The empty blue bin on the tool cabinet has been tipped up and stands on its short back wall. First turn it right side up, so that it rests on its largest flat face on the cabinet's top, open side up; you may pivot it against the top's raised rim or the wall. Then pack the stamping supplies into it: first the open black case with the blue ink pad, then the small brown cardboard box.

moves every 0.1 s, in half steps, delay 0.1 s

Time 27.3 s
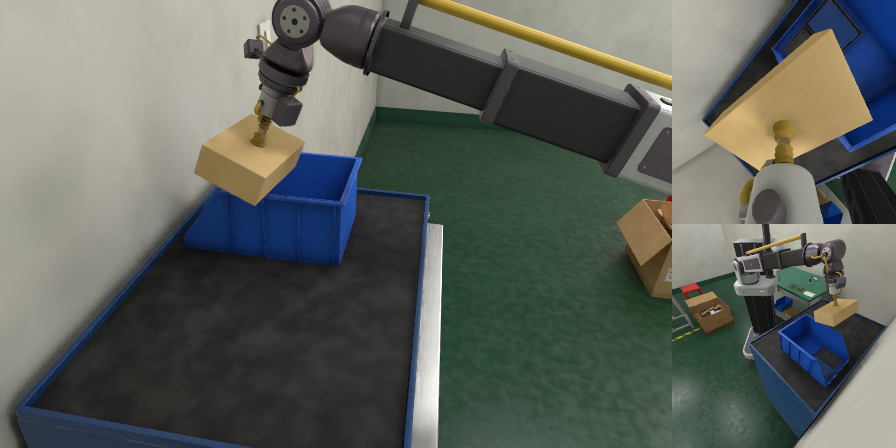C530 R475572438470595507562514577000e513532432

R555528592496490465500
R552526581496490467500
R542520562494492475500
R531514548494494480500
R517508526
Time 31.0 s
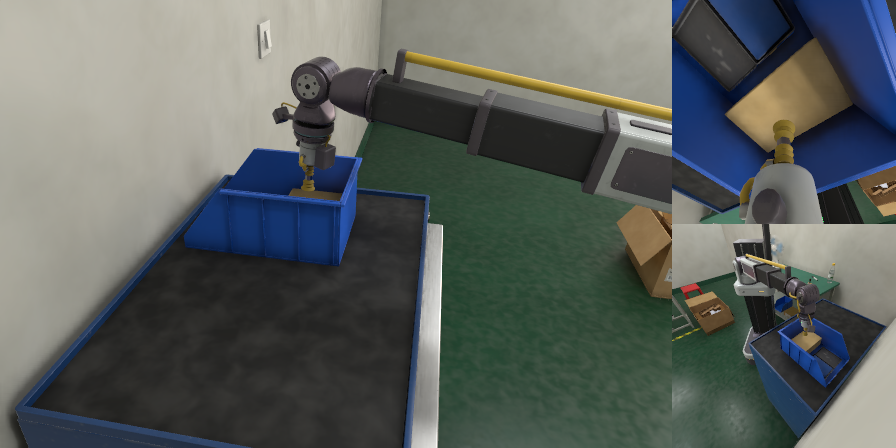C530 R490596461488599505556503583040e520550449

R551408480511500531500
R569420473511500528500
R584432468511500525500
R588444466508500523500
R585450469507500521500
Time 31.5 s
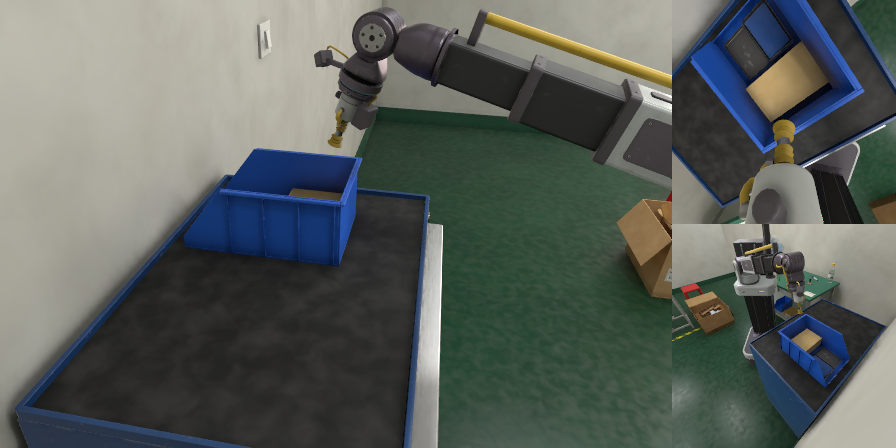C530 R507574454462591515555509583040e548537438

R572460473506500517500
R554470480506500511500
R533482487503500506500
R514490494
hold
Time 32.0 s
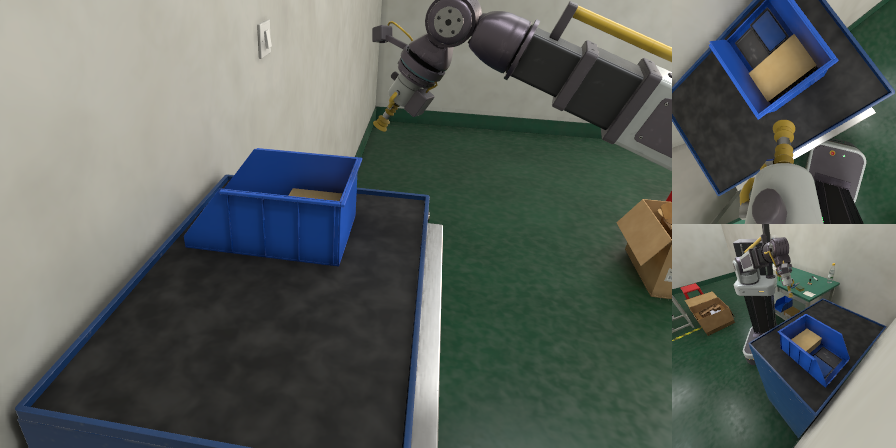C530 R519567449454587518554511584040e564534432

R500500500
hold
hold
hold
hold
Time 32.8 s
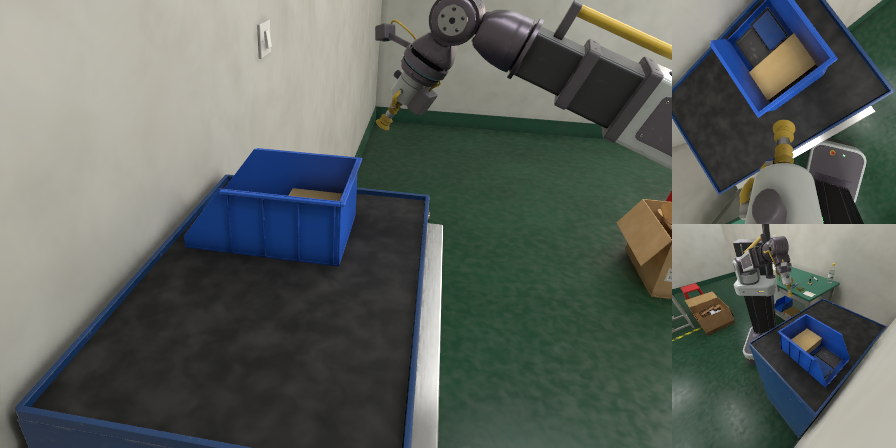C530 R519567449454587518554511584040e563534432

done
